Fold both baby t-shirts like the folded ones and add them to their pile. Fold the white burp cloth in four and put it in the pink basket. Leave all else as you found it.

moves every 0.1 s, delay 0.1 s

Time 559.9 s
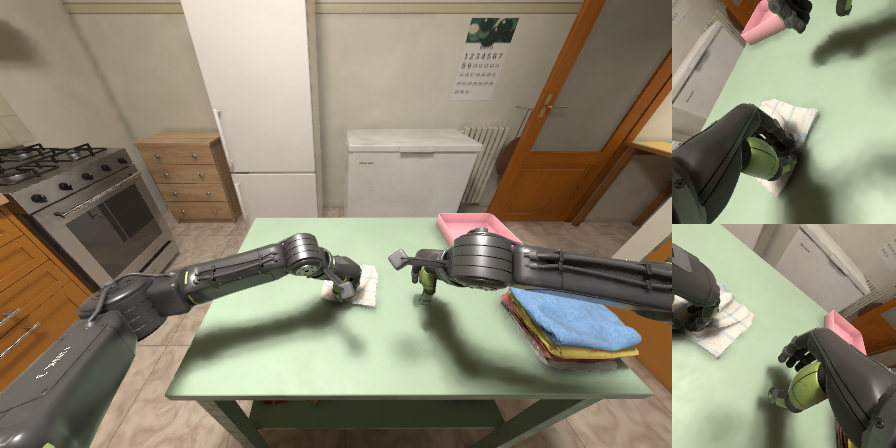C535 R546601333500600500510500599039t515520624i521573625m504574625r488574621l472576609e617553282 L505620344500600499426500433008t515466624i521443626m504443626r487443622l473438609e414580306

Lt500495500i500507499m500506499r500506500l500504500
Lt500495500i500508498m500506499r500506500l500504500
Lt500495500m500506500r500506499l500504500
L499499499t500494499l500504500
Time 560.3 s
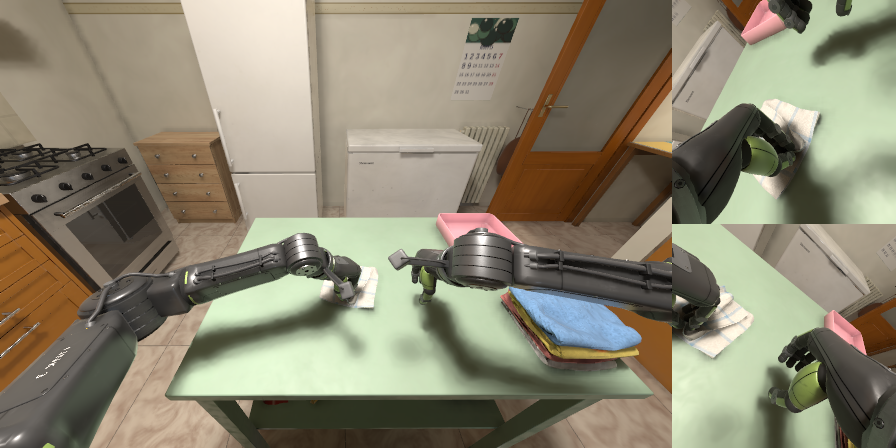C535 R546601333500600500510500599039t515520624i521573625m504574625r488574621l472576609e617553282 L505620344500600499426500433000t515463625i521449626m504450625r487450622l472443609e414580306

Lt500492499l500504500
Lr500501500l500504500
Lt502482493i499510496m501505497l500505500
Lt504468484i497519492m501509495
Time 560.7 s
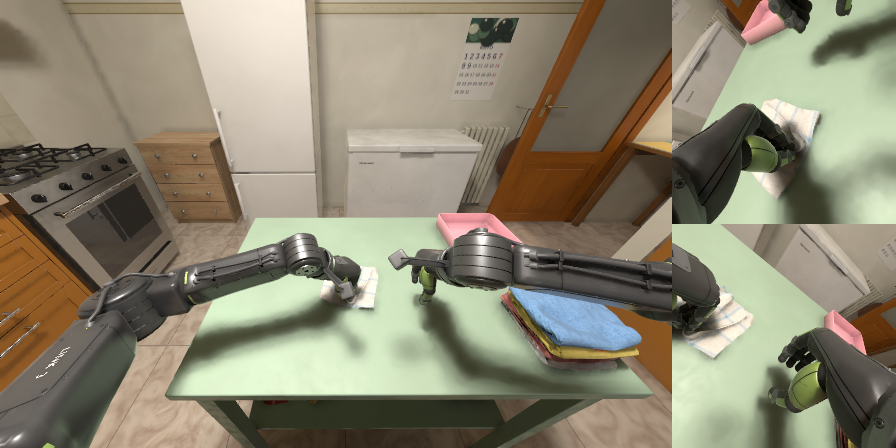C535 R546601333500600500510500599039t515520624i521573625m504574625r488574621l472576609e617553282 L505620344500600499426500433000t515461626i522448626m504453626r487453621l472448609e414580306

Lt506458474i496525487m501512492
Lt506460476m502511493
Lm502511494
Lt507468480
